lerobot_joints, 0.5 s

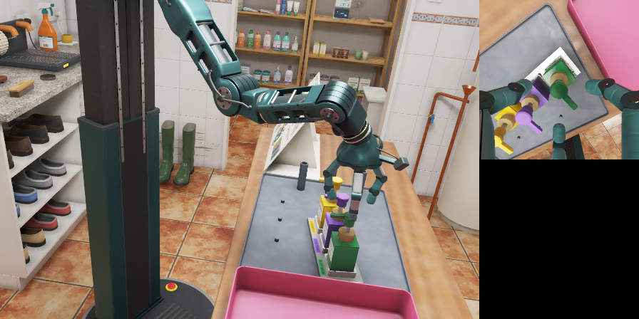R joints 8 41 68 35 -85 122, 640 -14 204, 6 0 -100, -59 -80 -3, 78, tips 0 -48 153, 41 23 152, -41 24 153. Torso joints 828. Base. Camera 885 -862 692, -49 76 -44, 82 57 7
{"j1.pos": 8.0, "j2.pos": 41.1, "j3.pos": 68.4, "j4.pos": 35.0, "j5.pos": -85.5, "j6.pos": 122.2, "grip.pos": 53, "thumb_x.pos": 0.0, "thumb_y.pos": -48.0, "thumb_z.pos": 152.5, "index_x.pos": 40.5, "index_y.pos": 23.4, "index_z.pos": 152.4, "middle_x.pos": -40.8, "middle_y.pos": 23.5, "middle_z.pos": 152.6, "t1.pos": 827.8, "forward.pos": 0.0, "left.pos": 0.0, "turn_left.pos": 0.0}

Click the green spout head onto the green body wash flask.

{"j1.pos": 11.0, "j2.pos": 14.8, "j3.pos": 112.3, "j4.pos": 41.1, "j5.pos": -76.7, "j6.pos": 114.5, "grip.pos": 74, "thumb_x.pos": 0.0, "thumb_y.pos": -63.0, "thumb_z.pos": 152.5, "index_x.pos": 54.5, "index_y.pos": 31.4, "index_z.pos": 152.4, "middle_x.pos": -54.8, "middle_y.pos": 31.6, "middle_z.pos": 152.6, "t1.pos": 827.8, "forward.pos": 0.0, "left.pos": 0.0, "turn_left.pos": 0.0}
